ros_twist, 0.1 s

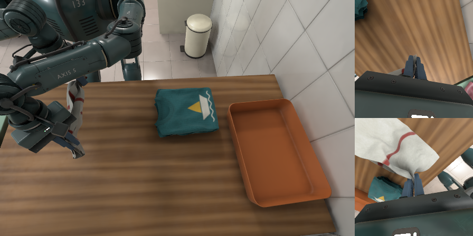R 389 74 199, 9 13 -99, -66 -74 -16, 5. L 601 81 198, 16 13 -98, 75 -66 4, 6. Base. Camera 751 349 665, -41 6 -91, 7 100 3

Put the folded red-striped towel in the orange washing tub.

right_twist: {linear: {x: 0.045, y: 0.037, z: 0.009}, angular: {x: -0.15, y: -0.04, z: -0.03}}
right_gripper: {position: 0.005}
left_twist: {linear: {x: 0.044, y: 0.035, z: 0.005}, angular: {x: -0.13, y: -0.11, z: -0.03}}
left_gripper: {position: 0.005}
cmd_vel: {linear: {x: 0.000, y: 0.000}, angular: {z: 0.00}}
